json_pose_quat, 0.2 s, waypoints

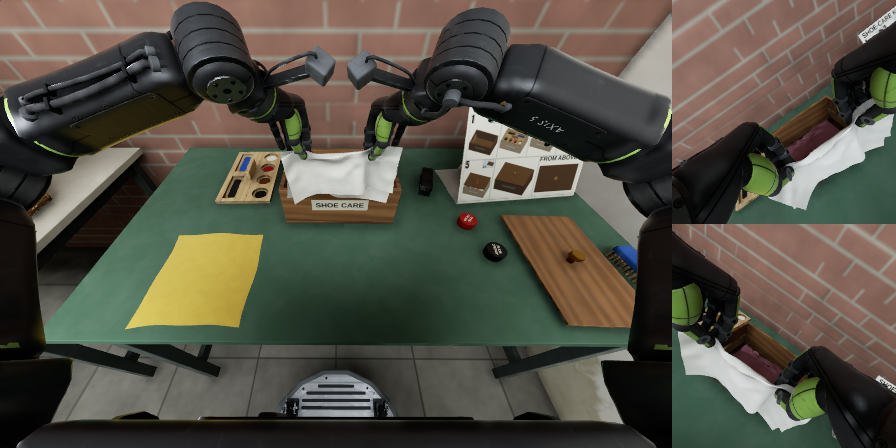R 497 -71 283, 9 17 -98, 98 13 12, 0, tips 15 43 122, 22 55 125, 4 55 124, -13 51 121, -28 53 109. L 498 65 288, 10 -16 -98, -99 11 -12, 0, tips 16 -40 123, 21 -55 125, 4 -53 125, -12 -49 121, -27 -51 109. Base. Head 0 49. Camera 101 0 525, 66 0 -75, 0 -100 0
{"right": {"position": [0.497, -0.071, 0.283], "rotation": [0.020, -0.653, -0.751, -0.095], "gripper": 0.000, "thumb": [0.015, 0.043, 0.122], "index": [0.022, 0.055, 0.125], "middle": [0.004, 0.055, 0.124], "ring": [-0.013, 0.051, 0.121], "little": [-0.028, 0.053, 0.109]}, "left": {"position": [0.498, 0.065, 0.288], "rotation": [0.014, 0.661, -0.744, 0.094], "gripper": 0.000, "thumb": [0.016, -0.040, 0.123], "index": [0.021, -0.055, 0.125], "middle": [0.004, -0.053, 0.125], "ring": [-0.012, -0.049, 0.121], "little": [-0.027, -0.051, 0.109]}, "base": [0.000, 0.000, 0.000], "head": [0.001, 0.852]}

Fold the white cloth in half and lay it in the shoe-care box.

{"right": {"position": [0.498, -0.071, 0.285], "rotation": [0.017, -0.653, -0.752, -0.090], "thumb": [0.017, 0.052, 0.118], "index": [0.021, 0.046, 0.122], "middle": [0.004, 0.053, 0.123], "little": [-0.027, 0.054, 0.109]}, "left": {"position": [0.499, 0.065, 0.288], "rotation": [0.017, 0.661, -0.744, 0.097], "thumb": [0.016, -0.054, 0.118], "index": [0.020, -0.046, 0.122], "middle": [0.004, -0.050, 0.124], "ring": [-0.012, -0.048, 0.121]}}
